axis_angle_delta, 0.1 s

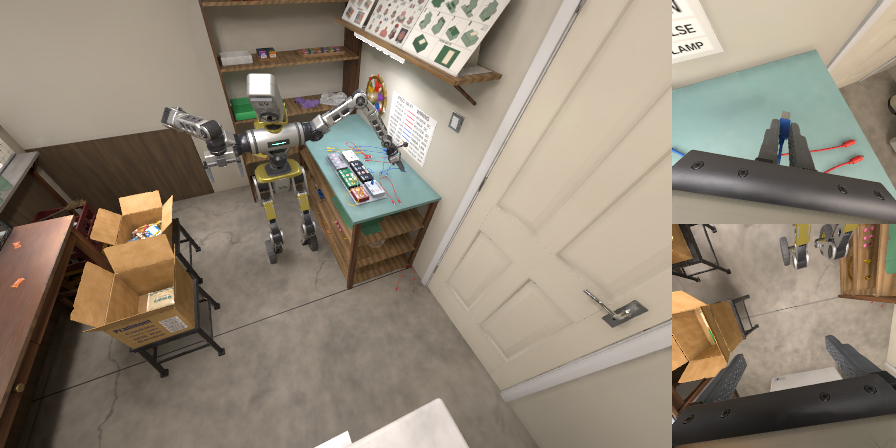R 370 -283 1192, 0 0 -100, 0 100 0, 110. L 284 716 925, 35 48 -80, 81 -58 0, 14. Base. Camera 1380 -213 1882, -62 27 -73, 38 92 2

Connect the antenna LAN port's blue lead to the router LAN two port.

right position: 0.0 0.0 0.0; rotation: 0.99 -0.08 0.06 0.1
left position: -1.7 -3.2 3.4; rotation: -0.77 0.48 0.41 15.2; gripper: 0.0
base: 0.0 0.0 0.0
